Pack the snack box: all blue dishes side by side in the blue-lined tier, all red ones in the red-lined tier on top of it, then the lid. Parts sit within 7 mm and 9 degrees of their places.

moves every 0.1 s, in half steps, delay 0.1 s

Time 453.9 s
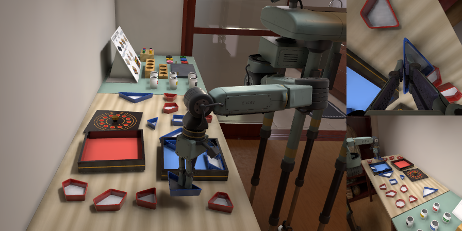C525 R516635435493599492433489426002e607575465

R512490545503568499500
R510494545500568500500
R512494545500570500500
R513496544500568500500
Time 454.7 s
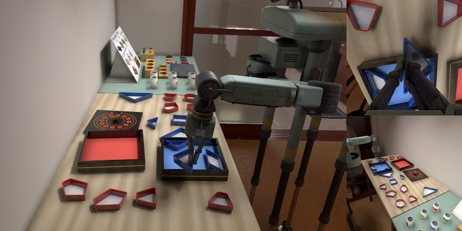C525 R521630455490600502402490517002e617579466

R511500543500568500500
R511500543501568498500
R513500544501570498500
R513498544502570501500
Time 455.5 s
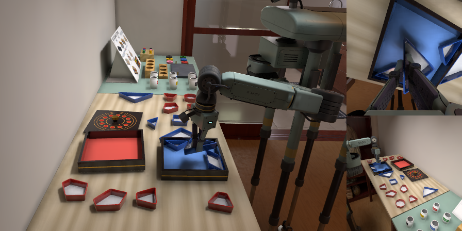C525 R527630474496600509464491593002e619585465

R511500543500568500500e496480503
R513500544500570500500
R513500542500568500500
R513502544501568498500e493482501
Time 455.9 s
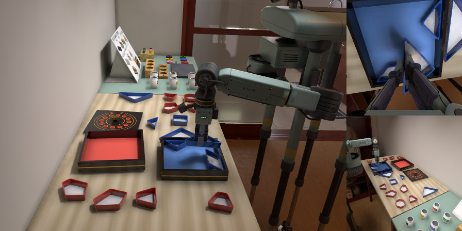C525 R530630484502600509521491597002e617584465

R514504546501566498500e495478502
R515506549502560501500e494498499
R511514543502542501500e493512497
R509520533501524498500
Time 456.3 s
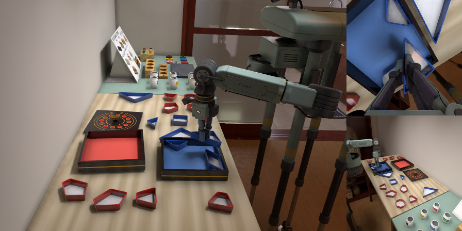C525 R533631493506600507559491580002e616582465

R505516518501512498500
hold
hold
hold
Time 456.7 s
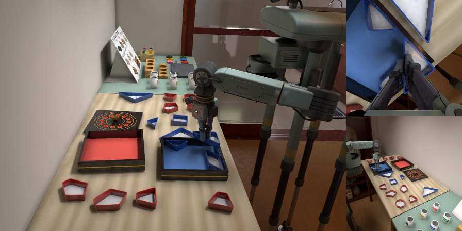C525 R534634497507600507568490572002e615584465

R499504502500498500500
R499512502500496500500
R499522502
R500528500
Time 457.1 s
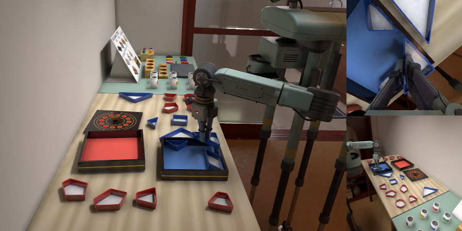C525 R534636498507600507567490573002e615585464

R500532500
R500532500
R500526500
R500520500
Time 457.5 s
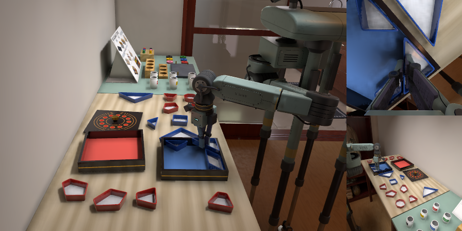C525 R534642498507600507567490574002e615588464

R500512500
hold
hold
R500500500500500500512
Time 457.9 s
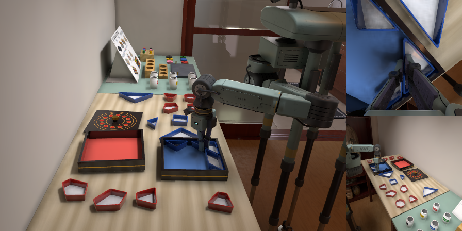C525 R534645498507600507567490574002e615589464

hold
hold
hold
R500498500
